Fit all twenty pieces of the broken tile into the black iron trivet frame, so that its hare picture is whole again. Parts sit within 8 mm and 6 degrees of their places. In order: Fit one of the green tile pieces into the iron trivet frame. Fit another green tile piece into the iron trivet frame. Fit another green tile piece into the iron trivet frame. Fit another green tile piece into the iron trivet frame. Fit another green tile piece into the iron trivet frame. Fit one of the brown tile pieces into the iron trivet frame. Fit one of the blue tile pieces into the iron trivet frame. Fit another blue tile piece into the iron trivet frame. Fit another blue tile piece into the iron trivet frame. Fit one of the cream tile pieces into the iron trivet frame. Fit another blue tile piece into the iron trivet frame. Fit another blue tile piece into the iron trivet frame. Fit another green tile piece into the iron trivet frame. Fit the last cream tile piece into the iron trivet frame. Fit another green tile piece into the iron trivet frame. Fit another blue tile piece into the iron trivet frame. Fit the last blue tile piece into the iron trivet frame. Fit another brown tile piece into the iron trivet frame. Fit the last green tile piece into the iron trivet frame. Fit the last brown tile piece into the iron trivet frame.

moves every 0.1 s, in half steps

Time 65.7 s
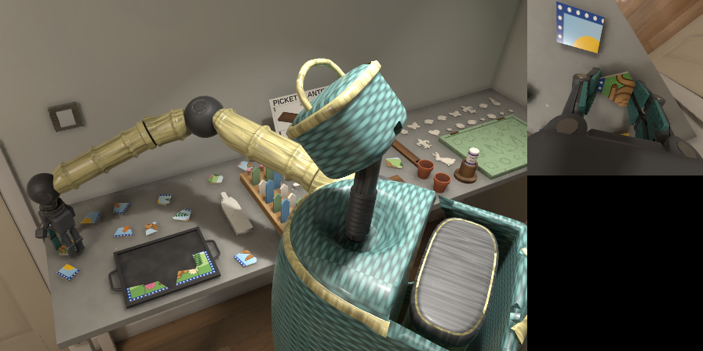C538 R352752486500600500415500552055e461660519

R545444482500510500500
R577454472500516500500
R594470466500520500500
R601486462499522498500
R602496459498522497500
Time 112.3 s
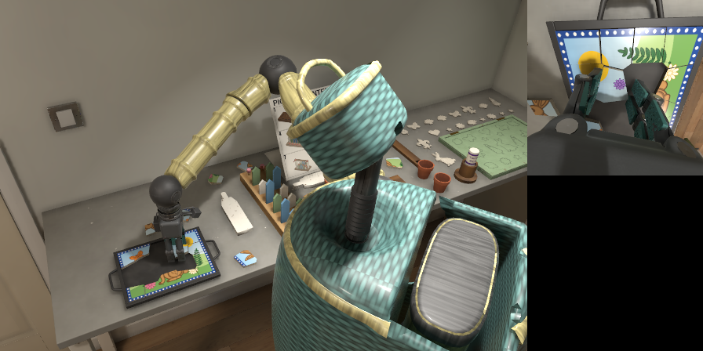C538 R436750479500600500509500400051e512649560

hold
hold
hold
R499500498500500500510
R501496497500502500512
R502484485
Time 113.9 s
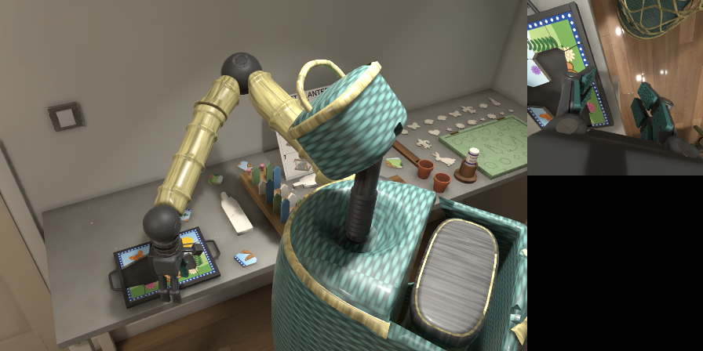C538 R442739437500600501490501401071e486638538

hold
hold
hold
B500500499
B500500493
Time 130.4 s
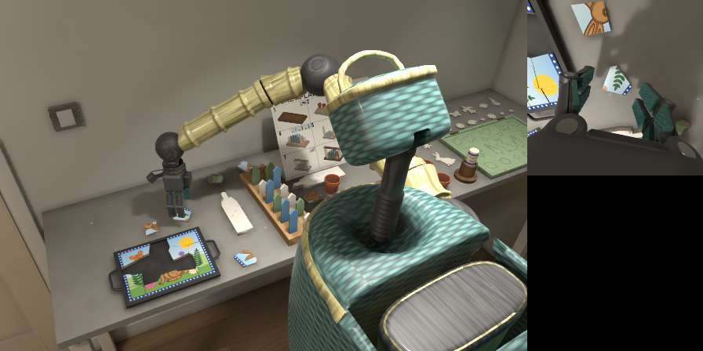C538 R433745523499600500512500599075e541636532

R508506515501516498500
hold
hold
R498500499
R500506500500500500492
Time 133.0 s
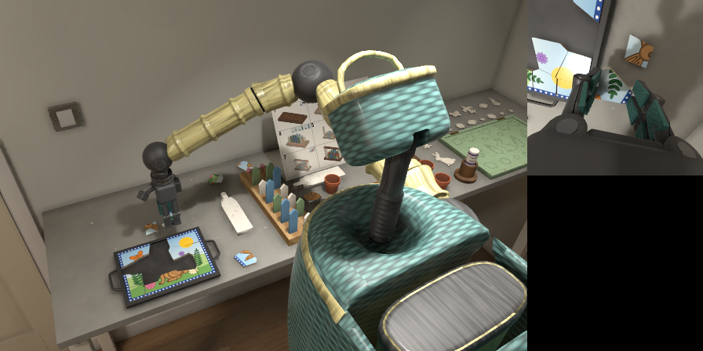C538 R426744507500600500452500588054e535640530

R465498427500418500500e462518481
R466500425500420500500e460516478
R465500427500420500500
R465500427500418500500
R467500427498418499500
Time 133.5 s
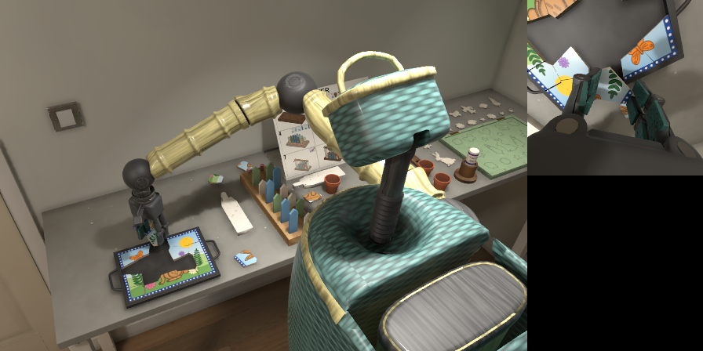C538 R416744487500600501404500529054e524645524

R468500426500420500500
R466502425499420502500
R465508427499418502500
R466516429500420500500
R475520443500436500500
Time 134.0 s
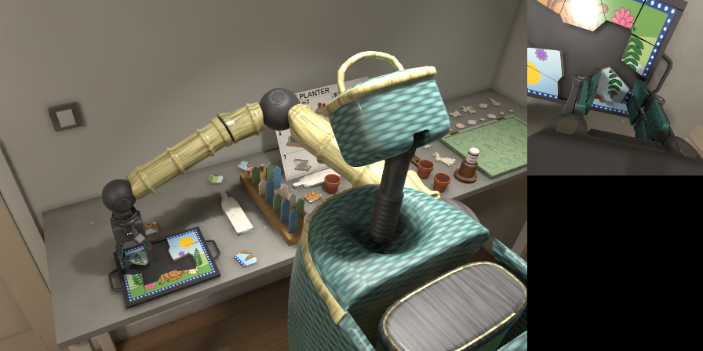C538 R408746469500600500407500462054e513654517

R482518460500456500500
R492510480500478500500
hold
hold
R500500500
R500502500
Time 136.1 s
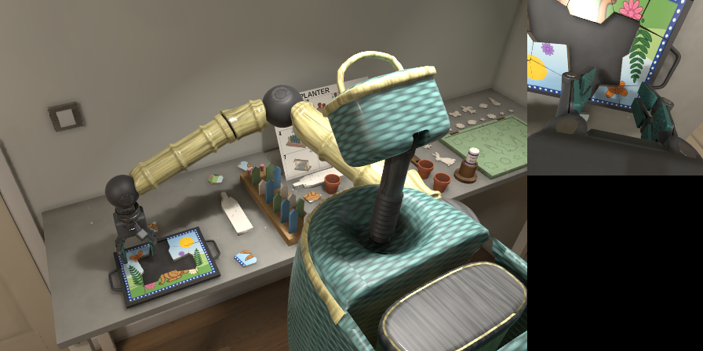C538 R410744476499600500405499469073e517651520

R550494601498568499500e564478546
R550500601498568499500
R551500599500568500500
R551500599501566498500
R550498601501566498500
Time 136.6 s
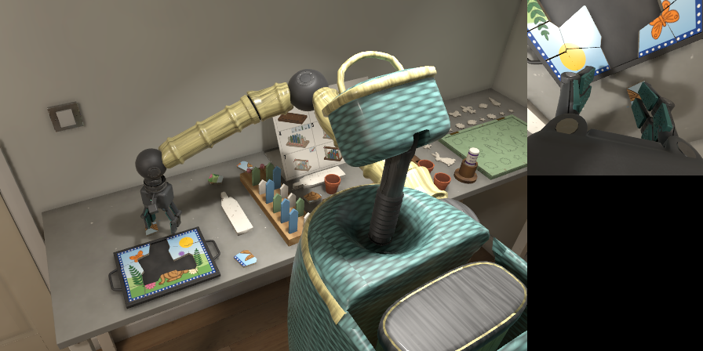C538 R424744503499600500405499532073e534646531

R549500599500568500500
R549500599500568500500
R551500599500568500500
R550498601500568500500
R550498601500568500500
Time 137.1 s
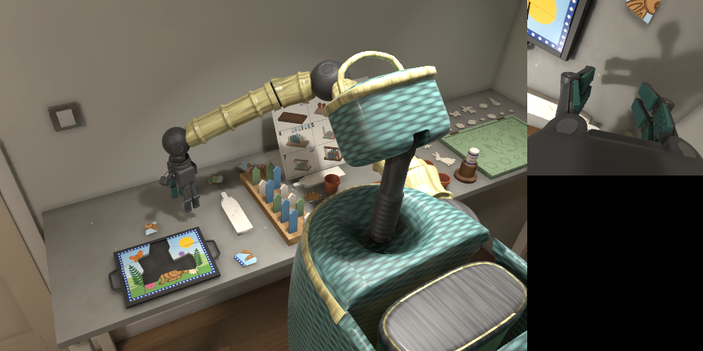C538 R437744528499600500439500579073e550643539

R551500599501566498500
R549500599501566498500
R548500600500568500500
R550498601500568500500
R548500596500564500500
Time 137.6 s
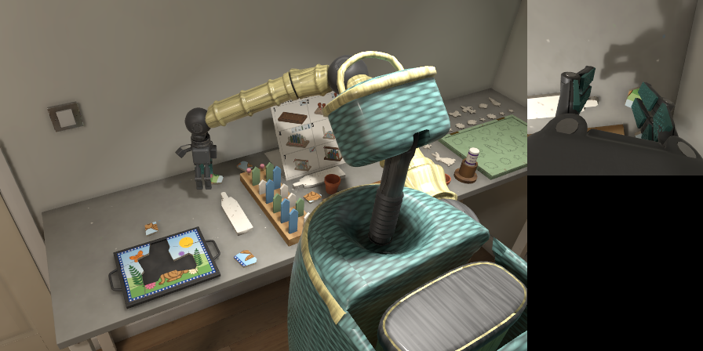C538 R452744558499600499505501600073e562642543

R538504575501550498500
R525510548501534498500
R511508523503518499500
hold
hold
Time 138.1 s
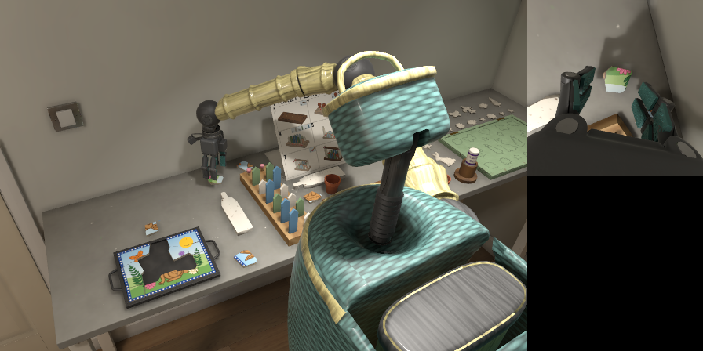C538 R458745570500600500533500595073e566642545

hold
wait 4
R498500499
hold
hold
hold
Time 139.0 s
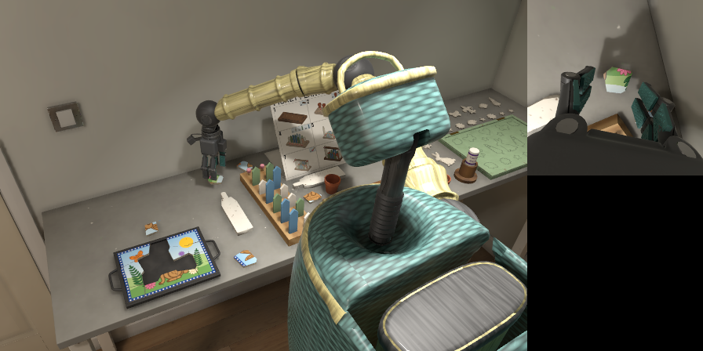C538 R457745570500600500532500595073e566642544

R502514501500500500492
R503530499
R503538499e496514503
R500536500e495514502
R500528500e493512501
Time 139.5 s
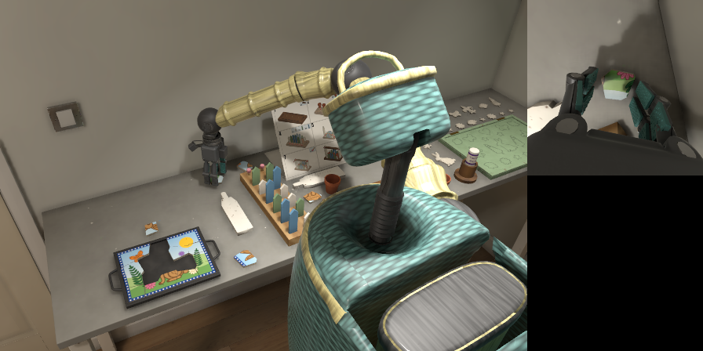C538 R458753570500600500532500595065e565646545

R500518500
R500506500
hold
R499498497500500500479
hold
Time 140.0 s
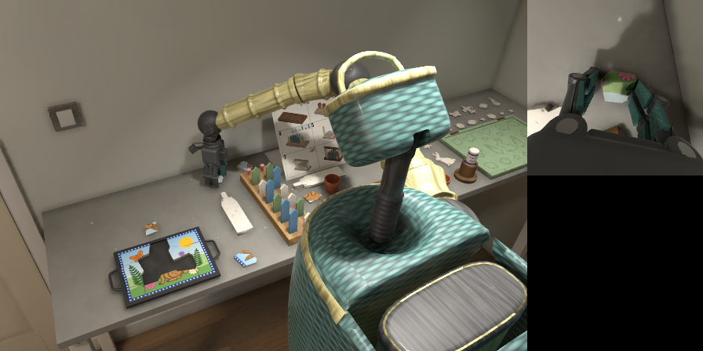C538 R458755570500600500532500595053e564647545

R500500500
hold
R500500500
hold
R500500500500500500490
hold
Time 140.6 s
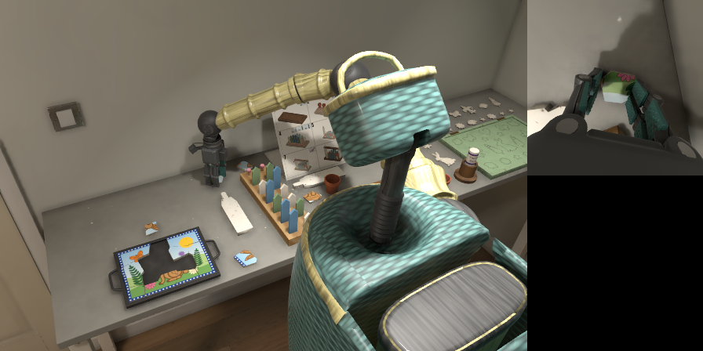C538 R458755570500600500532500595051e564647545

hold
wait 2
R497476492500498500500
R494454481500490500500
R484444452500472500500
R473454419500456500500
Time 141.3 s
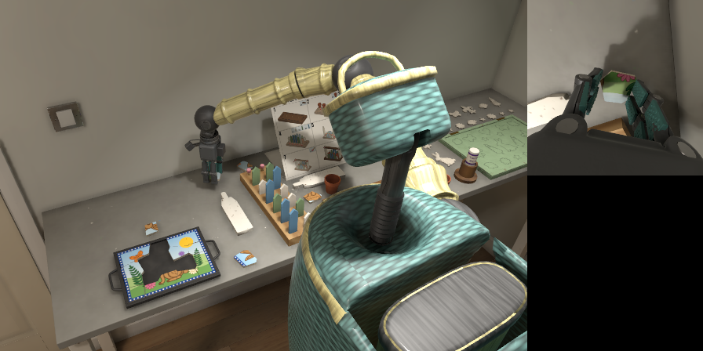C538 R456746562500600500518500598051e565642544

R465470400500444500500
R464486394498440499500
R463496392498438499500
R463500392498438499500
R463500392500438500500
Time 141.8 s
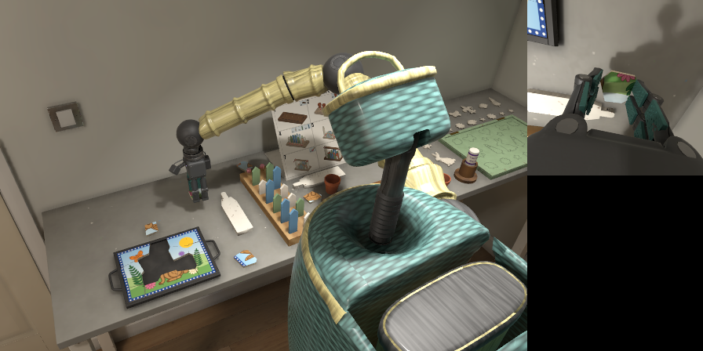C538 R446743534500600500462500592051e557639541

R463500392500440500500
R464500390498438499500
R464500390497438501500
R465500393499438502500
R465500393500438500500
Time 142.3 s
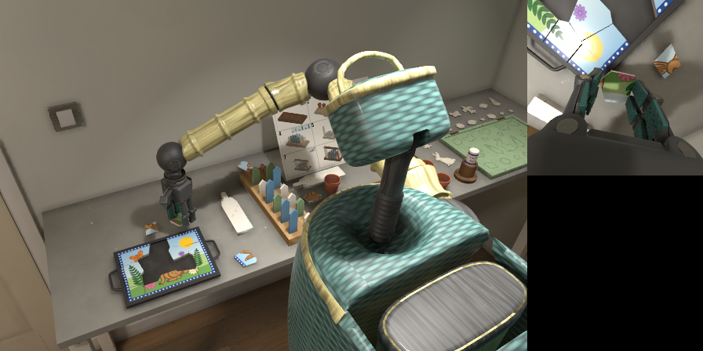C538 R436743504500600500417499556051e544641536

R464500390500440500500
R461500391500440500500
R463500392500438500500
R465502393498438499500
R465506393497440501500
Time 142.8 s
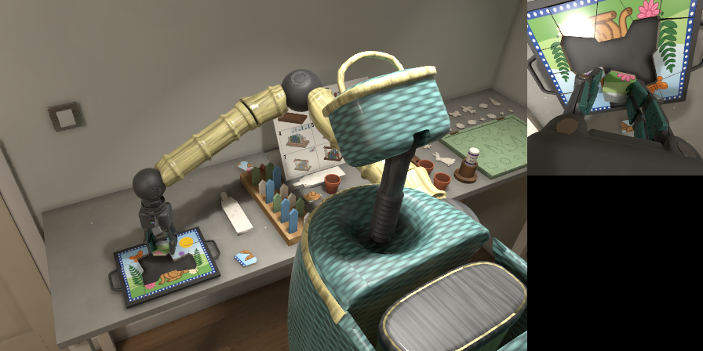C538 R425744475500600500400500501051e528645527

R465514397499442502500
R473520417499454502500e447516462
R481520444500468500500e463514472
R491512473500484500500
hold
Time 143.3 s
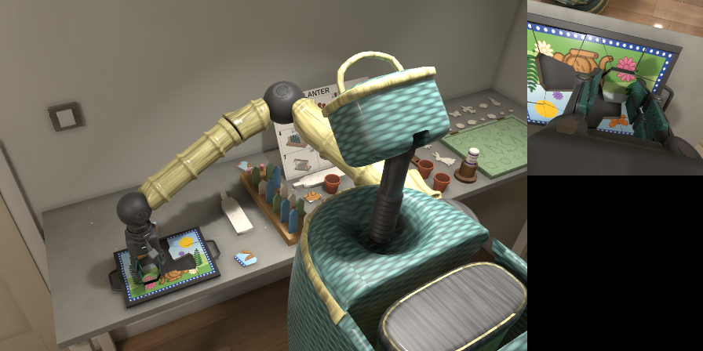C538 R420748459500600500405500470051e516649518

hold
R501500498
R501500498500500500500
hold
hold
R502500501
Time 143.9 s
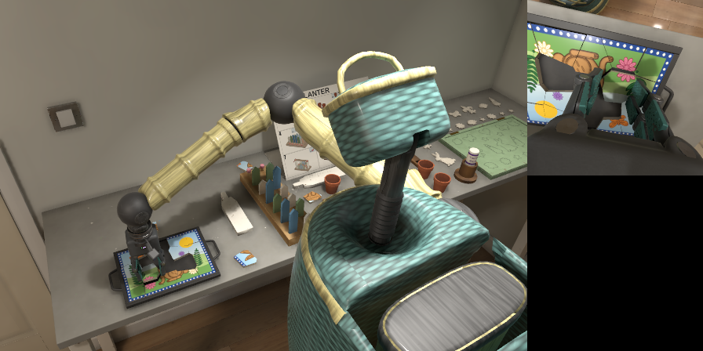C538 R420748459500600500405500470051e516649518

hold
hold
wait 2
R500504500
R501508498
R501510498
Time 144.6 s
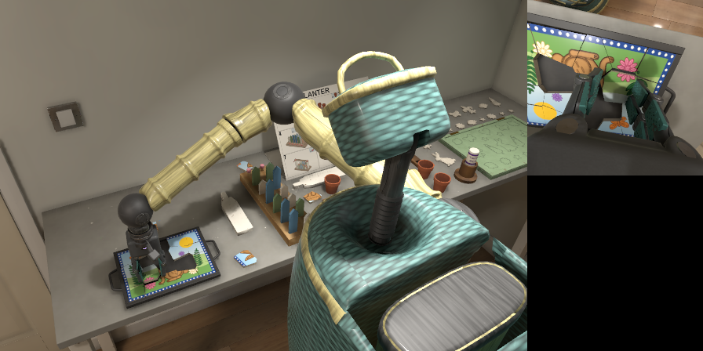C538 R420749459500600500405500470051e516650519

R500510500
R499506497
R500500496
hold
hold
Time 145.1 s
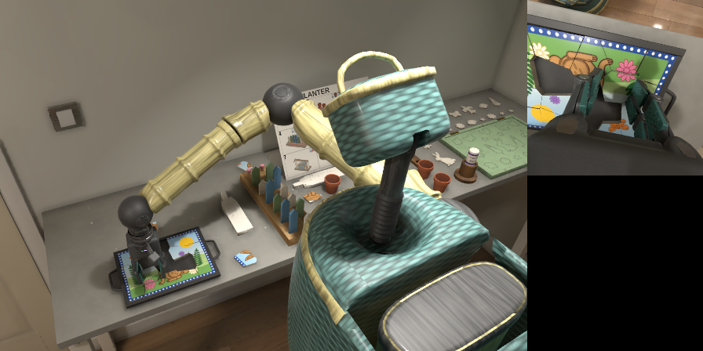C538 R420750458500600500405500470051e515650518

R500500500
hold
R500500500500500500510
R501500498500500500508
hold
R500500500
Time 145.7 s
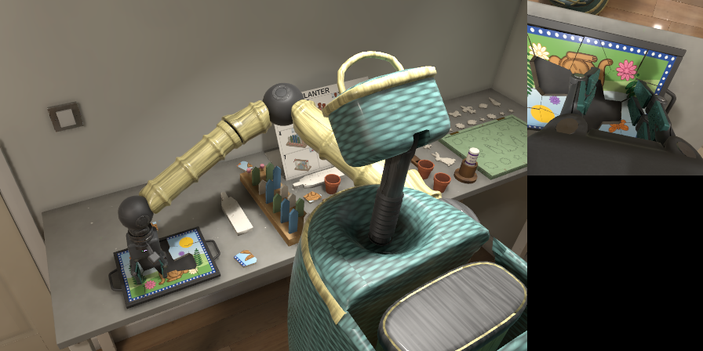C538 R420750458500600500405500470059e515651518

R502496505
R509482518500504500500
R520468537500508500503
R535462569500514500500
R548464596500520500504
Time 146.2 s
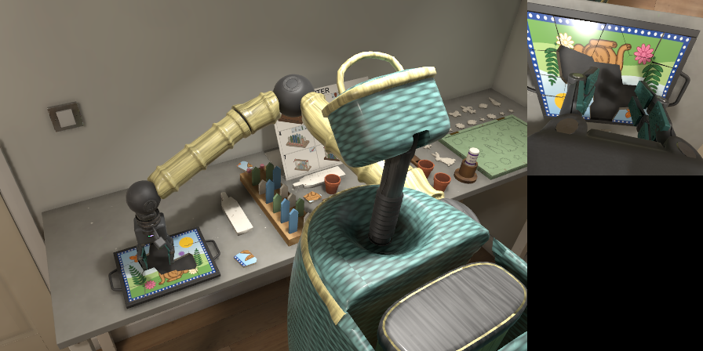C538 R426744469500600500403500478064e522647523

R554466606500522500500
R554468606500524500500
R552466605500522500500
R552466607501522498500
R552468605499522497500
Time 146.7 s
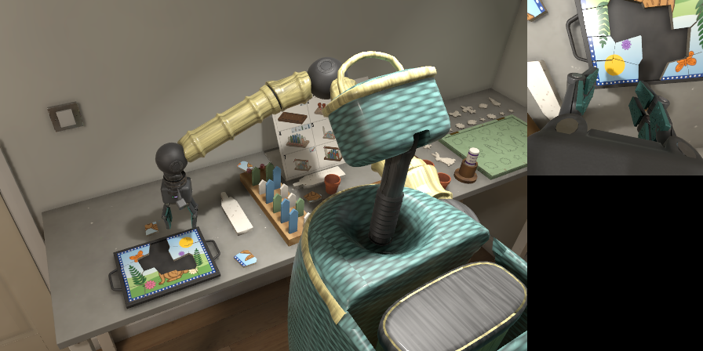C538 R440735498499600500400499499064e546640536

R552468605499522497500
R552468605500522500500
R552468605502524501500
R552468605501524498500
R552468605501522498500
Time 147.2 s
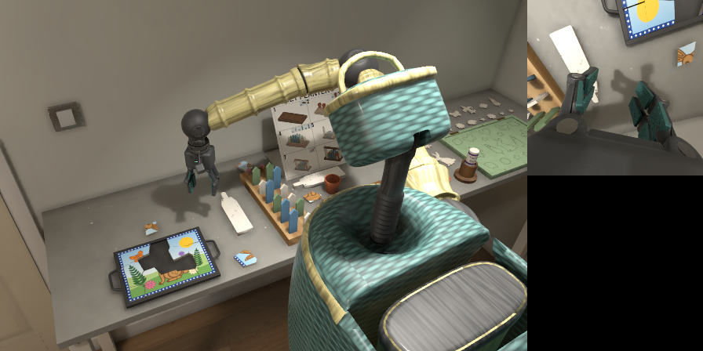C538 R455726527500600499402500520064e568637543

R550468606501522498500
R552468605501522498500
R552468605500522500500
R552472605500522500500
R553480607503522499500
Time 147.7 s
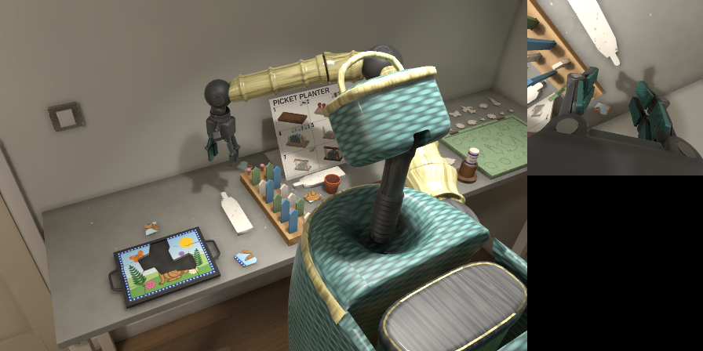C538 R470718555500600499408500540064e585636546

R552494605503522499500
R549520599500522500500
R547546593500520500500
R543566589501518498500
R540572581503518499500
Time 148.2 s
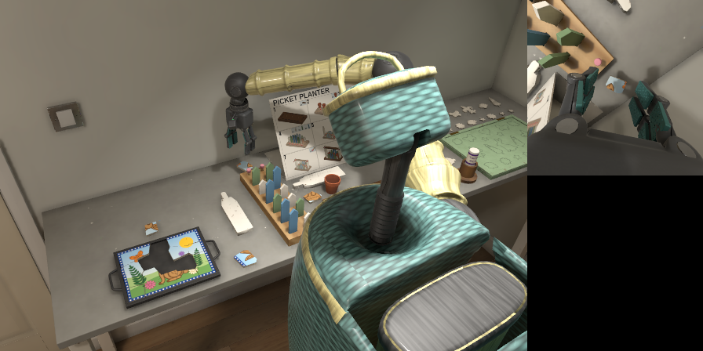C538 R482726579500600499417501555064e594642549

R530564560502514501500
R520548539502508501500
R508524520502504501500
hold
R499498497
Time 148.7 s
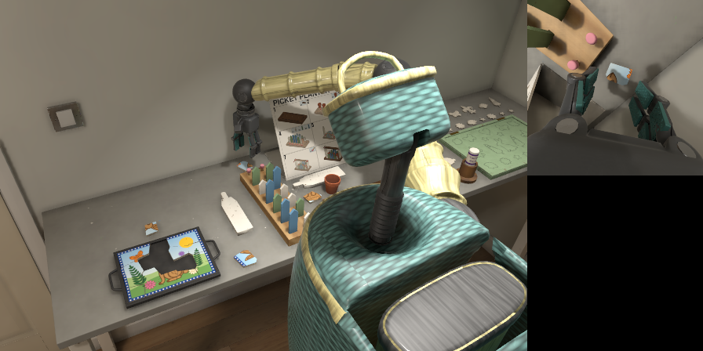C538 R486737589499600500421500561064e596648551

hold
hold
hold
R496498498
hold
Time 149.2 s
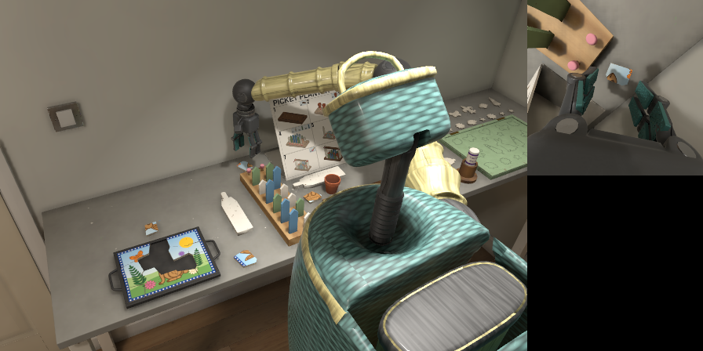C538 R486737589499600500421499561064e596648551

hold
hold
R498502499500482500500
R498506499501460498500
R498510499501440498500
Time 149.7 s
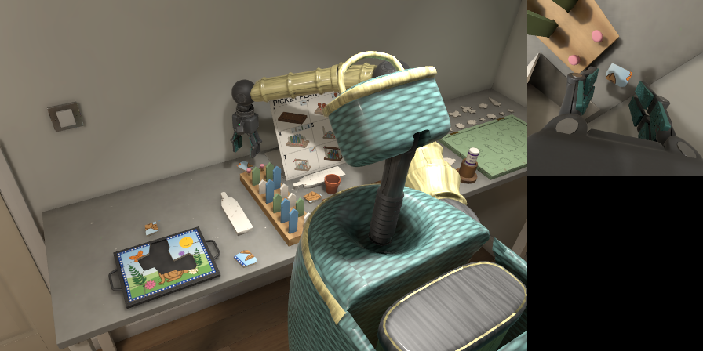C538 R486737589500600500410500545064e596649551

R498512499500426500500
R498512499500420500500
R498512499500420500500
R497512501500420500500
R498512499500418500500
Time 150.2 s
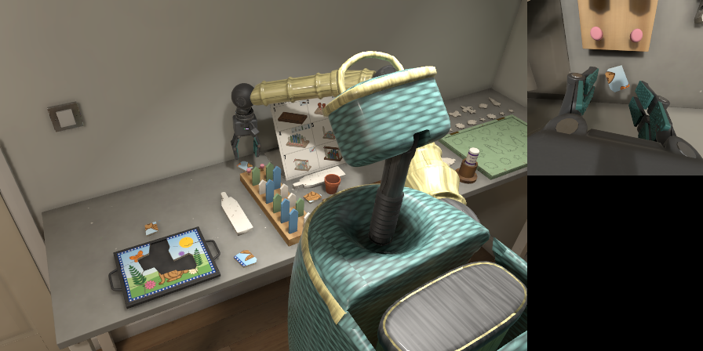C538 R486741589500600500404500472064e596654552

R498512499500418500500
R498510499500422500500
R498508499500434500500
R498506499500450500500
R498504499500474500500
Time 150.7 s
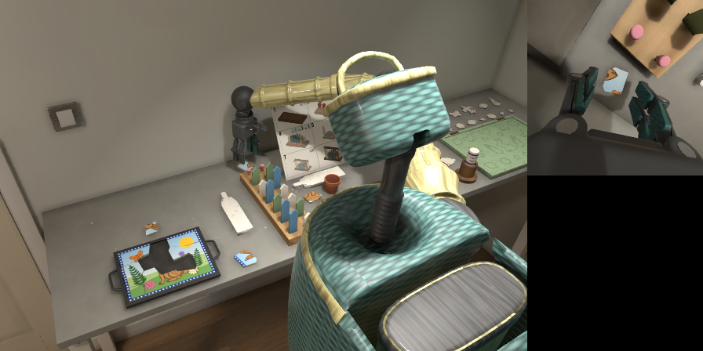C538 R485743589500600500435500424064e596658553

R498502499500492500500
hold
hold
hold
Re492468494
Re481442488
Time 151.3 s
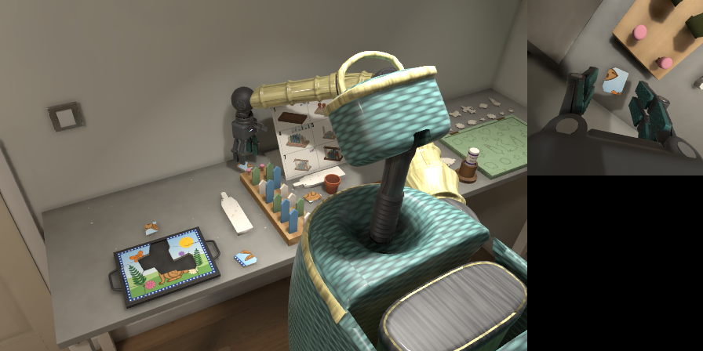C538 R485744589500600499438499422064e595656553

R499496497e476436486
Re474442485
Re471440481
Re468440479
Re464442478
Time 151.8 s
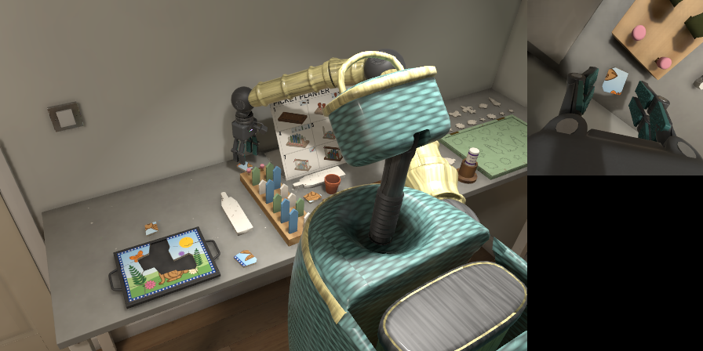C538 R485744589500600500438499422064e588640548

Re463444477
Re461448476
Re464458478
R502500501
hold
